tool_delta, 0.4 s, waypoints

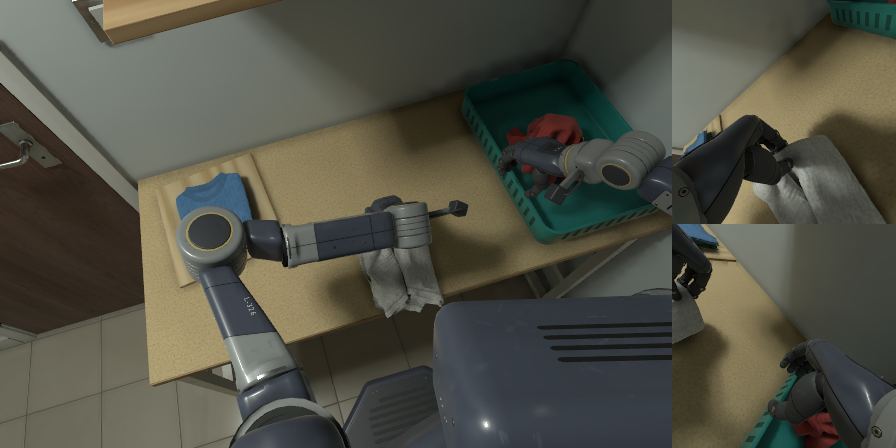R 307 735 464, -5 100 7, -57 -8 82, 51, tips 15 14 124, 21 80 125, 4 80 125, -13 81 121, -28 82 110. L 54 806 393, 2 100 -9, 25 -9 -96, 2, tips 15 -40 123, 20 -58 126, 3 -56 126, -12 -50 121, -28 -52 109. Base. Camera 1687, -8 88 46, 100 9 0

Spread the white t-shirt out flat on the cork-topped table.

R500500500500500500501t500500500i500500500m500500500r500500500l500500500 L505455522496500500498t502482492i500514495m501507497r500501500 B500500500
